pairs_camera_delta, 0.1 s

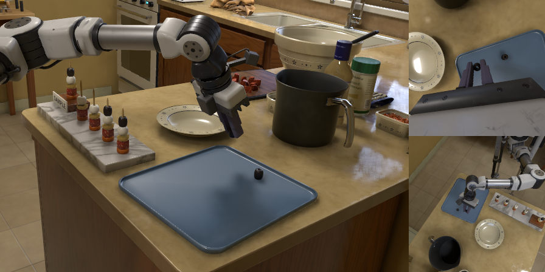R 61 -15 967, 31 71 63, 60 37 -71, 17. Camera 466, 7 -91 -41

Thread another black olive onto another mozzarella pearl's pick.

position x=-48 y=-24 z=+5 grip=-3
